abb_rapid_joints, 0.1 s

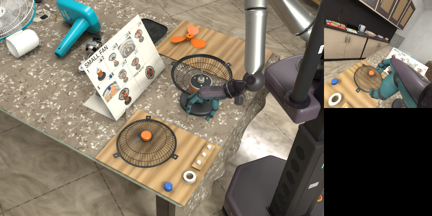R joints -49 51 58 128 46 -68 -33, 65 475 263, -2 39 -92, 59 75 30, 61, tips 15 9 124, 23 85 125, 6 85 125, -10 40 66, -21 39 60. Torso joints 790. Base. Camera -839 946 1391, 64 -23 -74, -35 -94 -1
MoveAbsJ [-48.7,50.8,58.3,128.3,46.1,-67.7,-32.7], vmax, fine, tool0;
g_MoveTo 60.7;
Set_thumb [14.8,9.0,124.4];
Set_index [23.3,84.9,125.5];
Set_middle [6.1,84.5,125.3];
Set_ring [-10.1,40.1,66.2];
Set_little [-21.1,39.3,59.8];
Set_torso [789.8];
Set_base [0.0,0.0,0.0];

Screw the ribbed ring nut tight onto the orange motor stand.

MoveAbsJ [-56.4,57.8,52.9,120.8,44.3,-63.3,-41.2], vmax, fine, tool0;
g_MoveTo 60.8;
Set_thumb [14.9,8.7,124.4];
Set_index [23.4,84.4,125.5];
Set_middle [6.1,84.2,125.0];
Set_ring [-10.2,40.1,66.3];
Set_little [-21.4,39.3,59.7];
